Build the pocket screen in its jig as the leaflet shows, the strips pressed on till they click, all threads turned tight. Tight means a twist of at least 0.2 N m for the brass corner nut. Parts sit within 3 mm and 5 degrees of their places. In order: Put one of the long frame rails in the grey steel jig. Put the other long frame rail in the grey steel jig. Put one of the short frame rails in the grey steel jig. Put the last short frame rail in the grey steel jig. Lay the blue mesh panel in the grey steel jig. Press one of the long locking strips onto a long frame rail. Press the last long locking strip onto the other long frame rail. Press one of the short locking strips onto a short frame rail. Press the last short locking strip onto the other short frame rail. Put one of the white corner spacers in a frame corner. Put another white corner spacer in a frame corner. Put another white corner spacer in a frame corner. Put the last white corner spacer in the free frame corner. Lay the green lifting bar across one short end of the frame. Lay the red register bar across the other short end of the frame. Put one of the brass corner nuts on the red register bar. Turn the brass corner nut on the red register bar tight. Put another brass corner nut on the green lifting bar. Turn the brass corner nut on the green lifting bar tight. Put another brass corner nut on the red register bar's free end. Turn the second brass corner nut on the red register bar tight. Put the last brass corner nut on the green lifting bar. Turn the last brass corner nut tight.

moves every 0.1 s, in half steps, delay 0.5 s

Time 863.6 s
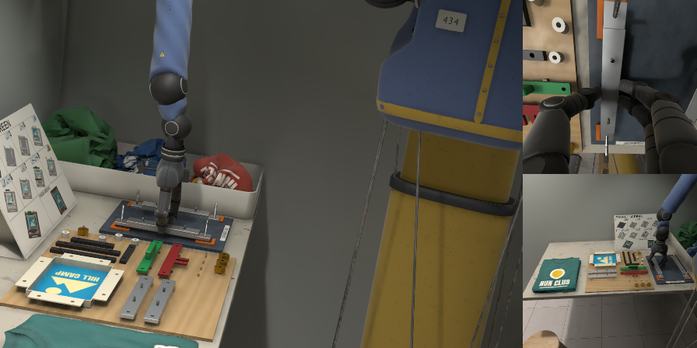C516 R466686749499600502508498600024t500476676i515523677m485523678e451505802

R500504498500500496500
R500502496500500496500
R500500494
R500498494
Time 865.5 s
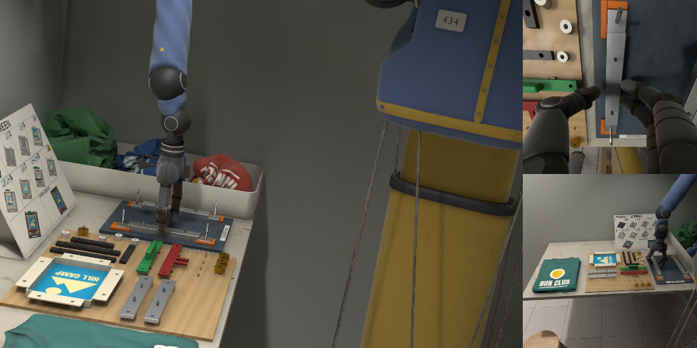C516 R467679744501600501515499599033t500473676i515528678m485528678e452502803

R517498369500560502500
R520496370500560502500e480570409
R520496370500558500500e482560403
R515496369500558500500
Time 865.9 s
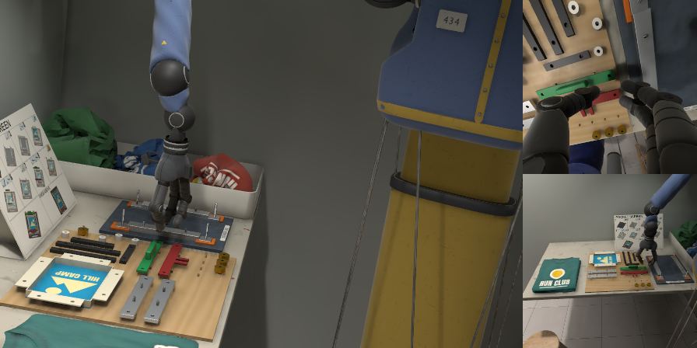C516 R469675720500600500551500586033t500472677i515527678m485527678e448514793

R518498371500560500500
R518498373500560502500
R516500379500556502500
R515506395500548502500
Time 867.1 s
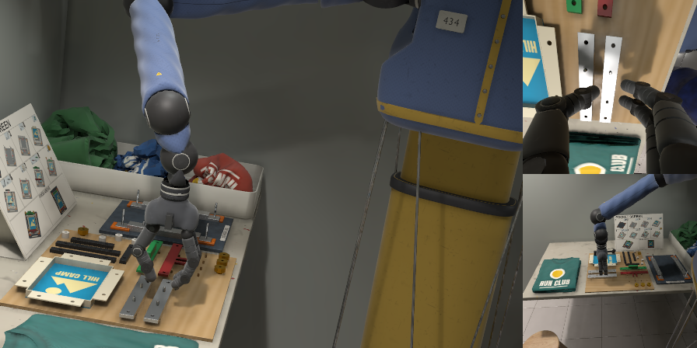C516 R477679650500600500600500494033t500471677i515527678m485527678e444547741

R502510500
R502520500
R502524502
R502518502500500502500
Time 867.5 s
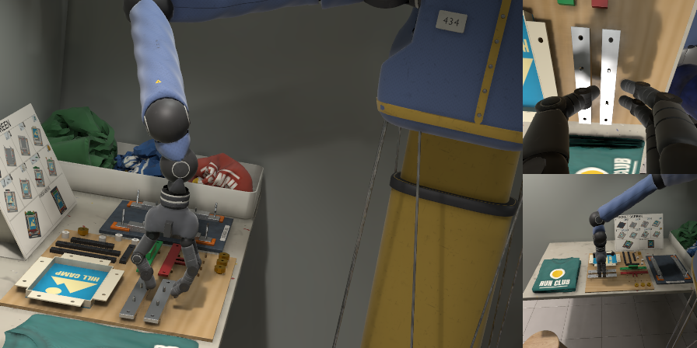C516 R477681650500600500600500493033t500471677i515527678m485527678e444548741

R504510502
R510502501e500498494
R516498501
R522496499
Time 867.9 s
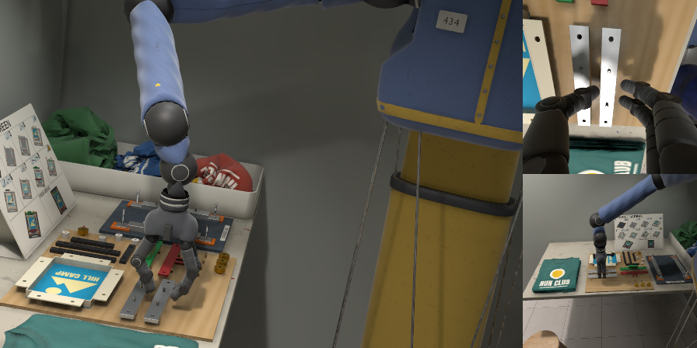C516 R477684650500600500600500493033t500471677i515527678m485527678e445550741

R522496499
R518496499t500496500i500505500m500504500
R512498499t500494500m500505500
Rt500494500i500505500
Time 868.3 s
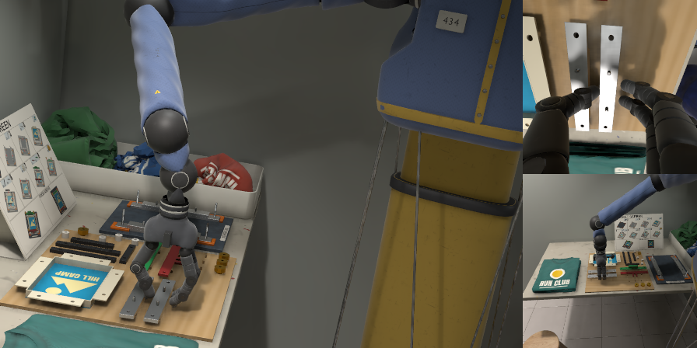C516 R478687650500600500600500493033t500471676i515527678m485527678e445550739

hold
Rt500499500
R502496502t500501500
hold
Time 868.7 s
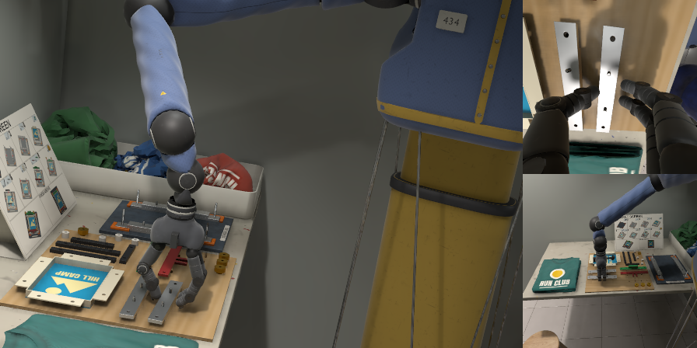C516 R481687649500600500600500493037t500469677i515529678m485529678e445551738

hold
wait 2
R502496502
hold
hold
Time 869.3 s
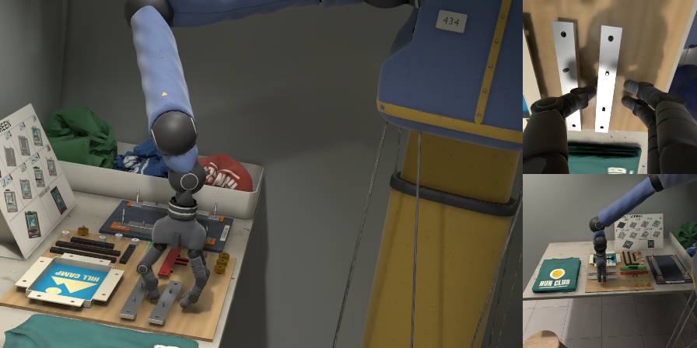C516 R481687650500600500600500493044t500466677i515533678m485532678e445551738

hold
R496506500500504500500t500502500i500499500m500498500
R488512501500508500500t500507498i500495499m500494498
R490508501500508500500t500507500i500493500m500492500
Rt500510500i500489500m500495500
Rt500503501i500496501m500496501
R504498502t500504500i500496500m500495500
Rt500506498i500495498m500495498
Rt500516494i500488496m500488496
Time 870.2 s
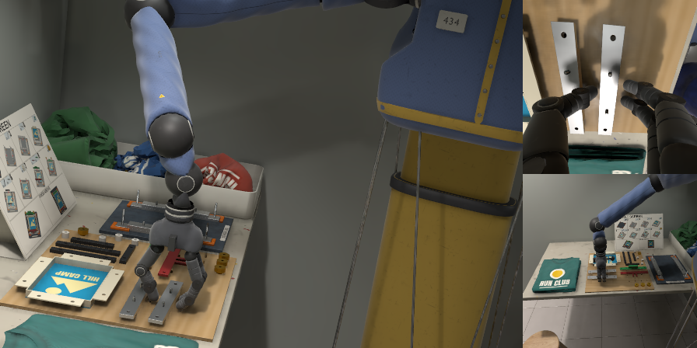C516 R479689650500600500599500489035t500471676i515529678m485528677e445551738

Rt500523490i500482493m500483493
Rt500522491i500484494m500484494
Ri500483494m500483494
Rt500522491i500482494
Rm500482494
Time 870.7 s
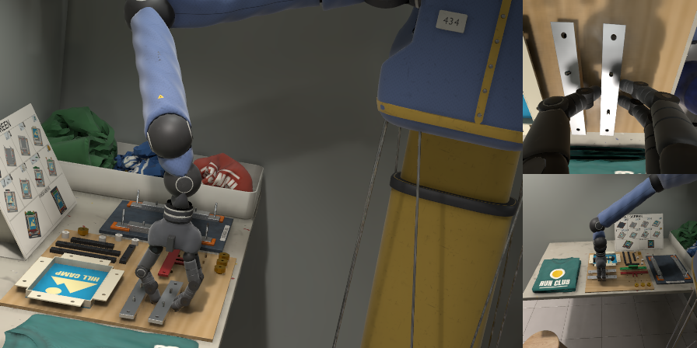C516 R479689649500600500599500488026t500475676i515524678m485524678e445551739

hold
R502492502
R502474502
R500454506500500498500
R495434522500500496500
R489424545
R477430576
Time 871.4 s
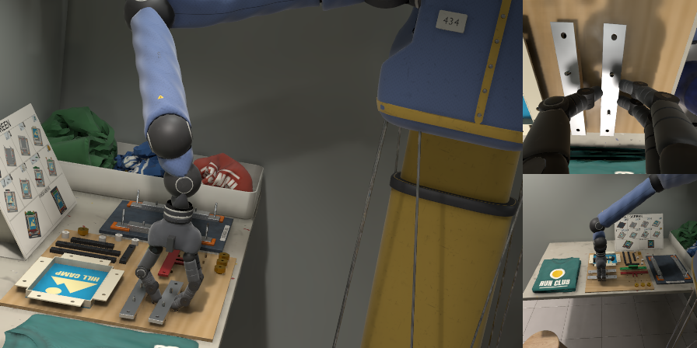C516 R479689650500600500599500488024t500477676i515523677m485523677e445551739

R471446602500498498500
R466464617
R464476619t500521491i500483494m500483494
R464488621
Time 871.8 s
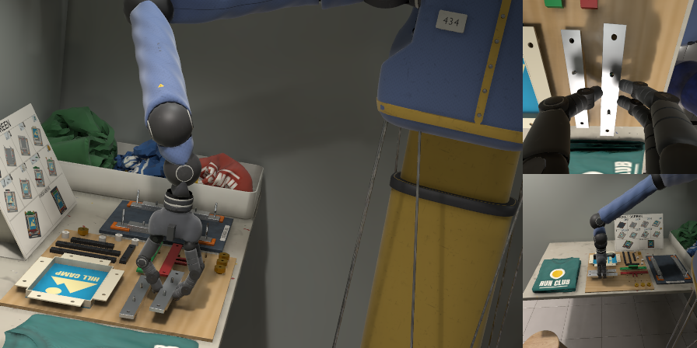C516 R478679653501600500599499488024t500477676i515523677m485523678e443545746

R464492621500498500500
R464494623
R464496623
R464496623
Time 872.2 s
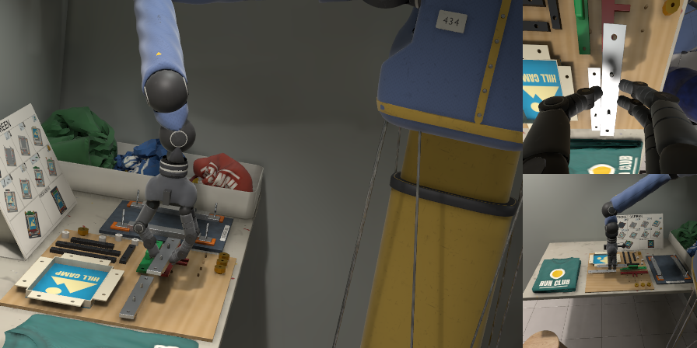C516 R472670673502600499599498489024t500477676i515523677m485523678e443532768

R464496623
R464496623500498500500
R464496623e528440562
R464496621e530444558
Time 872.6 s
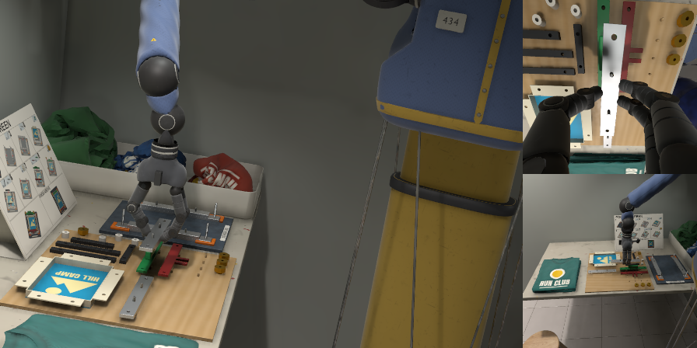C516 R464669698502600499599498490024t500477675i515523677m485523678e446518788

R464496621e529444552
R464496623500498500500e529448546
R464496623
R466498619
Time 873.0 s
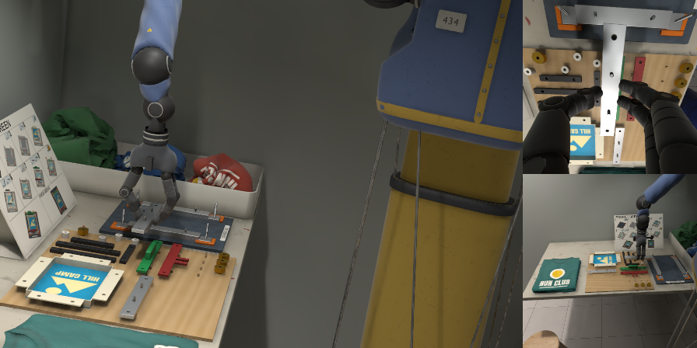C516 R456669724502600500600498491024t500477675i515523677m485523678e451503802

R469500608
R476508590
R480516567
R489526541
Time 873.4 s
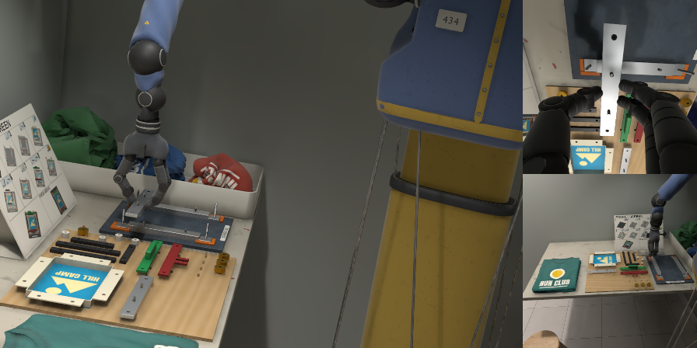C516 R448669749502600500600498492024t500477675i515523677m485523678e458492812

R497528516
R502518502
hold
hold
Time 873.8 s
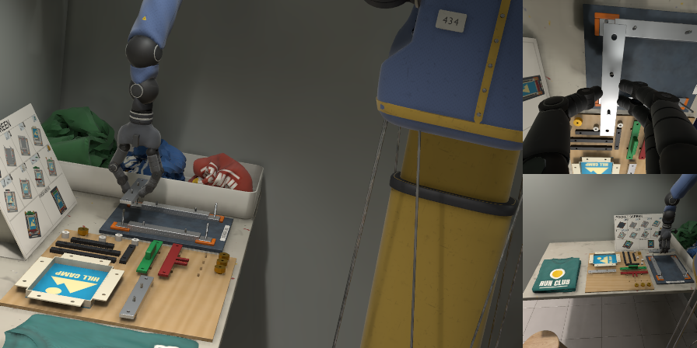C516 R442671769502600499600498492024t500477675i515523677m485523678e460486815

hold
hold
hold
R502498500
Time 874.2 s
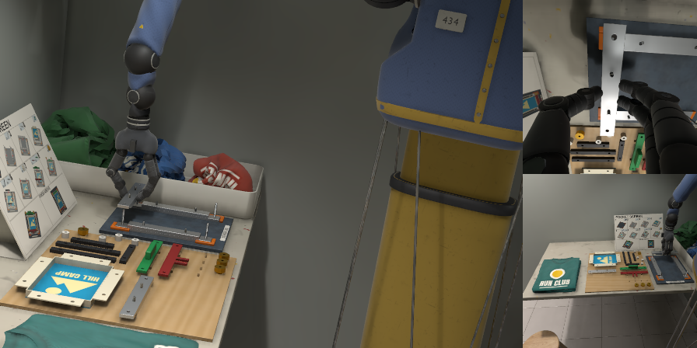C516 R440676773502600500600498492024t500477675i515523677m485523678e459489814

R502500500
R502502500
R502506500
R502508500
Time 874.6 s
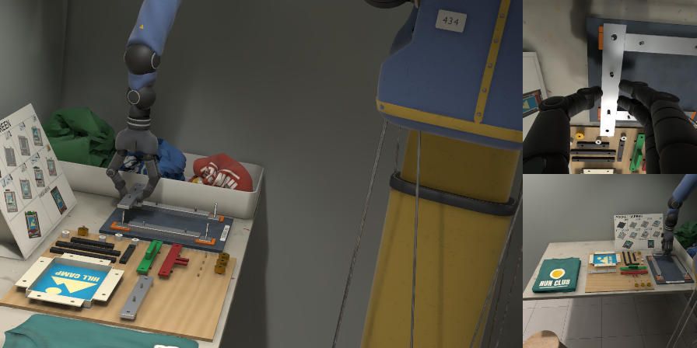C516 R441675773502600500600498492024t500477675i515523677m485523678e459489814

R502508500
hold
hold
hold
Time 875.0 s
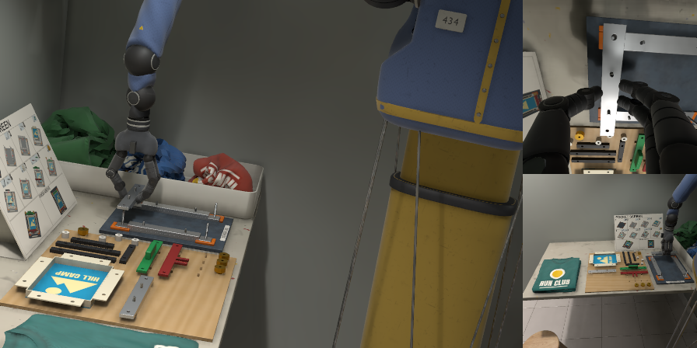C516 R440677773502600500600498492024t500477675i515523677m485523678e459489813

R504504502
R504512502
R502518500
R502522500
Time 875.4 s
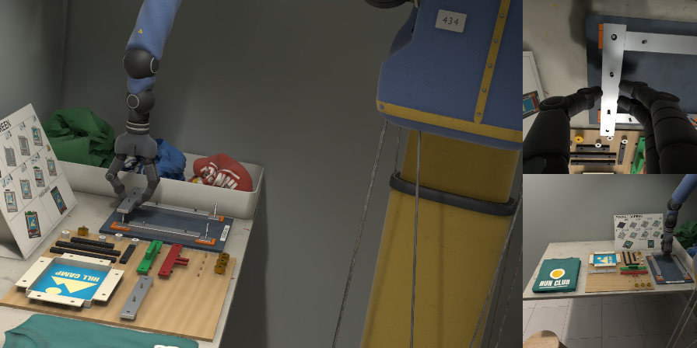C516 R440678773502600500600498492024t500477675i515523677m485523678e458491813

R502524500
R504524500
R502518500
R502512500
R502506500
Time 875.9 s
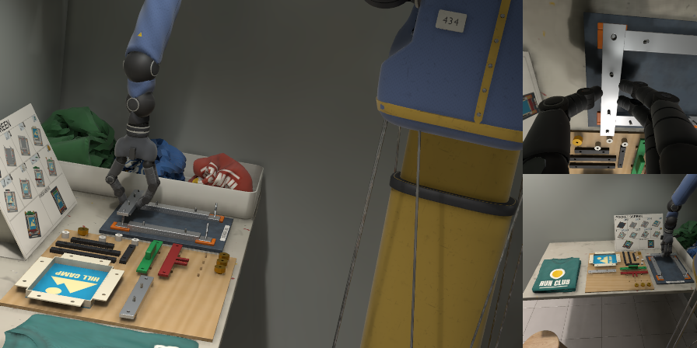C516 R440682773502600500600498492024t500477675i515523677m485523678e456494811

R504504500
hold
hold
Rt500516494i500486495m500487496
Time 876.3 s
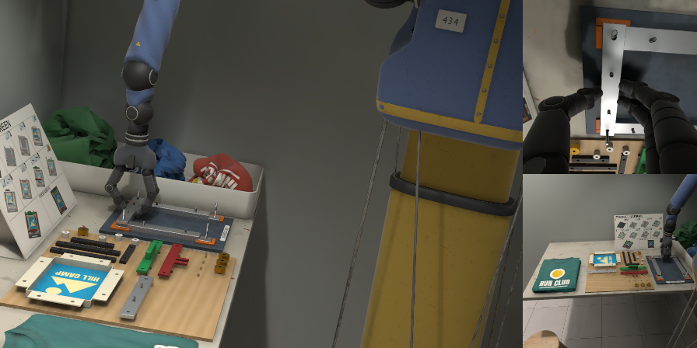C516 R440687773502600500600498492024t500477675i515523677m485523678e455497808

Rt500506499i500495499m500496499
Rt500499500i500501500m500501500
R502494500t500498500i500502500m500502500
R502476500t500497500i500503500m500503500e507494512
